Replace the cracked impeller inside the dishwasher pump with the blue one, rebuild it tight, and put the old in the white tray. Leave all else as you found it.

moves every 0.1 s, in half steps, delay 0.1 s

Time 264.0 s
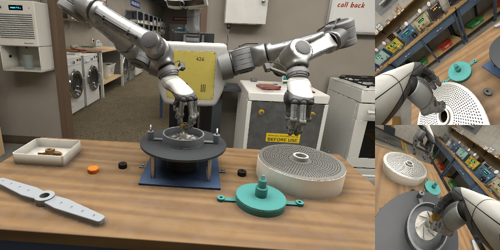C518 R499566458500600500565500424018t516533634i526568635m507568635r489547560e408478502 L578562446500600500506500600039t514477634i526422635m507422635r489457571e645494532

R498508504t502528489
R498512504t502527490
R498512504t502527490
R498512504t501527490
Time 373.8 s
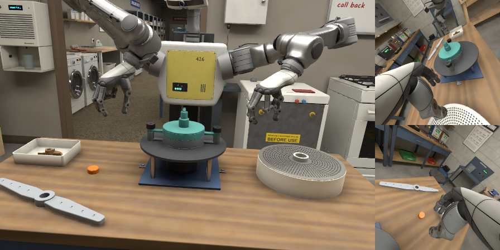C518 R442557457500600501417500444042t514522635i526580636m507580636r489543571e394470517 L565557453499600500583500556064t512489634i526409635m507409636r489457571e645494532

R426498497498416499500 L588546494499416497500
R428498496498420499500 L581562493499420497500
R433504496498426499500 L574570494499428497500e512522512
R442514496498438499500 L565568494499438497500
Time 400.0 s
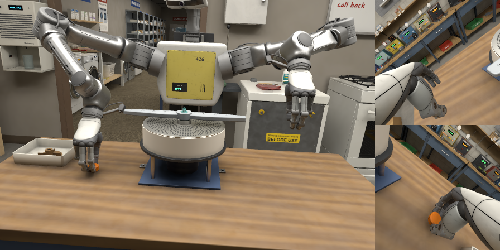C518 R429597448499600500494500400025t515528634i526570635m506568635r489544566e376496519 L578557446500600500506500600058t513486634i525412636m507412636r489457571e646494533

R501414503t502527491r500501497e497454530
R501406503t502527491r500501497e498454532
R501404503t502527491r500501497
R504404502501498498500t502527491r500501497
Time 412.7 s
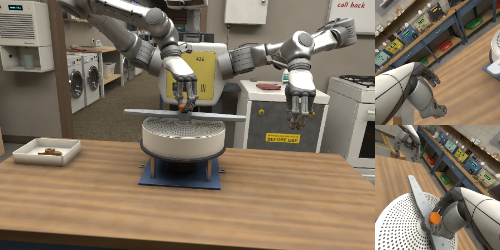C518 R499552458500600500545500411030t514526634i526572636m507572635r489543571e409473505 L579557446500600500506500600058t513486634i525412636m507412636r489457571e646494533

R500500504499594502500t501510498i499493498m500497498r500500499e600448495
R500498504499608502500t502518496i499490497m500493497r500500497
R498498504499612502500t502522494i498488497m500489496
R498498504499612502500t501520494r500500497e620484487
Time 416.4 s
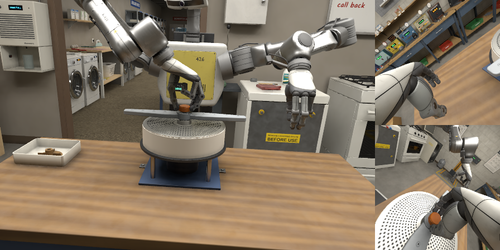C518 R499552458500600500599500511029t515527634i527572636m507572636r489547560e415468505 L579557446500600500506500600058t513486634i525412636m507412636r489457571e646494533

R499498502500466500500t500497500i500502500m500503500
R498500504500436500500t499494500i499508500m500507500r500498503e534534463
R498500504500406500500t499491500i499510500m500509500r500497507
R499500502500390500500t499495500r500497507
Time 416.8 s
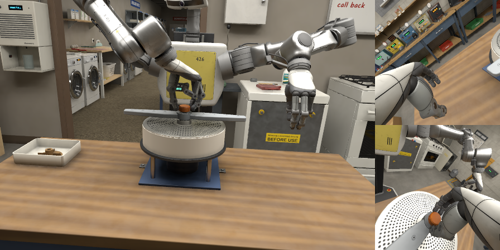C518 R499552458500600499586500551041t514521634i526579636m507579636r489545563e421474499 L578557446500600500506500600058t513486634i525412636m507412636r489457571e646494533

R499500502500388500500t500499500i500503500r500499507e592548449
R498500504500388500500
R499498506499386502500r500500503
R497500505499386502500
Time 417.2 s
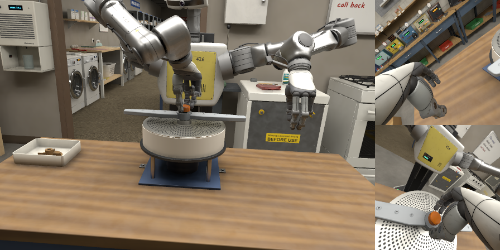C518 R499552458502600499524500597046t514520634i526582636m507582636r489544570e438482491 L579557446500600500506500600058t513486634i525412636m507412636r489457571e646494533

R500498504499386502500e596514489
R500500504501386503500
R500498504498386504500
R498498504498388504500e557476516
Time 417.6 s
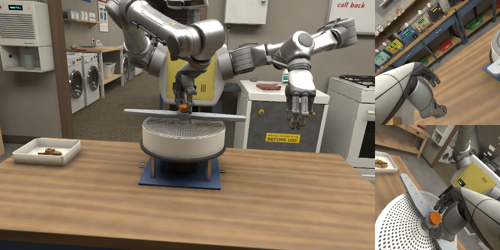C518 R499552458501600501447500585046t514520634i526582636m507582636r489544571e453482491 L579557446500600500506500600058t513486634i525412636m507412636r489457571e646494533

R496498503499388502500
R496498503499388502500
R498498504497386501500r500500501e505456527
R498498504497386501500
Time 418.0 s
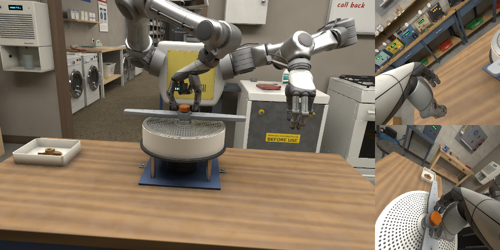C518 R499552458501600501402501521046t514520634i526582636m507582636r489544571e457474495 L579557446500600500506500600058t513486634i525412636m507412636r489457571e645494533

R498496504497386501500
R496496503498386499500e456460523
R496496503498388499500
R496498503498388499500
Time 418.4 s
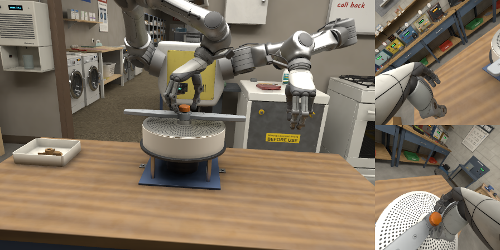C518 R499552458500600501412500453046t514520634i526582636m507582636r489544572e451467499 L579557446500600500506500600058t513486634i525412636m507412636r489457571e645494533

R498498504498388499500
R498498504498388499500e402500515
R496498503500388500500
R496498503501388498500
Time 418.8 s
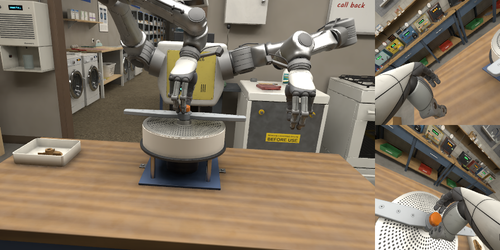C518 R499552458499600500482500402046t514520634i526582636m507582636r489544572e428465504 L579557446500600500506500600058t513486634i525412636m507412636r489457571e645494533

R496498503499392497500e384548506
R496498503499410497500
R497498501500432496500
R499498502502456496500
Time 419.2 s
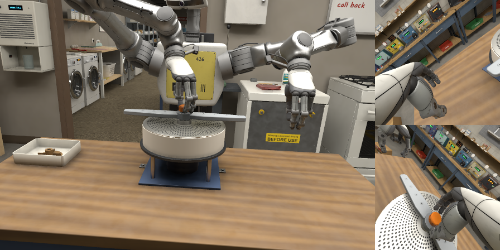C518 R499552458499600500545500411046t514520634i526582636m507582636r489544572e409474505 L578557446500600500506500600058t513486634i525412636m507412636r489457571e646494533

R499498502501472498500
hold
R497500501501496498500
hold
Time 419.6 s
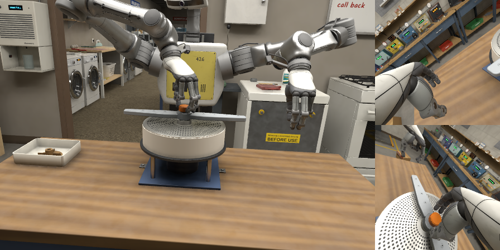C518 R499552458499600500556500417046t514520634i526582636m507582636r489544572e405477504 L579557446500600500506500600058t513486634i525412636m507412636r489457571e646494533

R496498503
hold
R498498504
Rt501504500i500494500m500496500
Rt501505500i500493500m500494500
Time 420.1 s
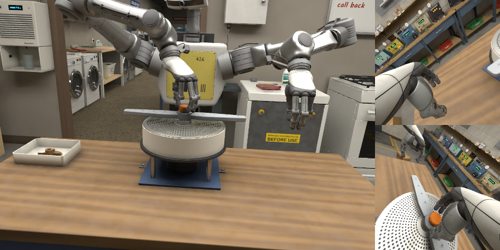C518 R499552458499600500556500417046t514520634i526582636m507582636r489544572e405477504 L579557446500600500506500600058t513486634i525412636m507412636r489457571e646494533

R499498502498502499500t501505500i500493499
Rt501504500i500493499m500494500
R498498504500502500500t501504500i500493500m500494500
Rt501504500i500495500m500494500
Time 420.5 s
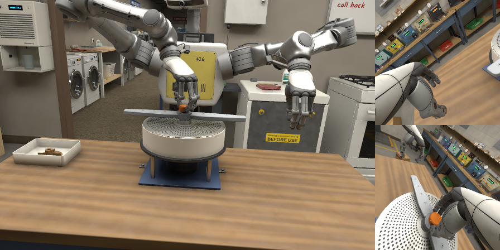C518 R499552458500600499556500417032t514526634i526572635m507575636r489544572e405477505 L579557446500600500506500600058t513486634i525412636m507412636r489457571e646494533

R496500503500504500500t501504500i499500500m500494500
R496500503500508500500t500504499i499497499m499497499r500500499
R498498504500516500500t501512497i499493498m499494497r500500497
R498498504500530500500t501518495i499489497m499492496e530474501
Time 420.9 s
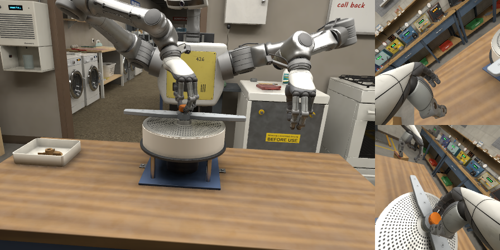C518 R499552458500600500552500415028t515527634i526571636m507572636r489544571e406475505 L579557446500600500506500600058t513486634i525412636m507412636r489457571e646494533

R498500504500554500500t501514497i499491498m500493497r500500497
R498500504500584500500t501514497i498490498m500493498r500500497
R499498502499602502500t501515496m500492497r500500497e611452491
R499500502501610503500t501517495i498489497m500491497r500500497
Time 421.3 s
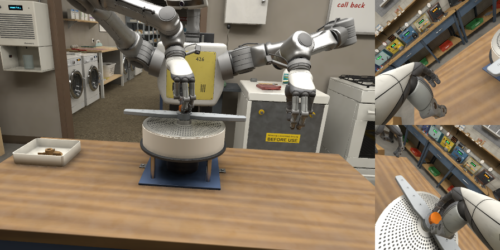C518 R499552458501600500509500400026t515529634i526570636m507571635r489544567e421466504 L579557446500600500506500600058t513486634i525412636m507412636r489457571e646494533

R498500504501612503500t501520494i498488496m500490496r500501497
R498500504501612503500t501521494r500501497e616494485
R498500504501610503500t501521494r500501497
R500498504501612503500t501521494r500501497
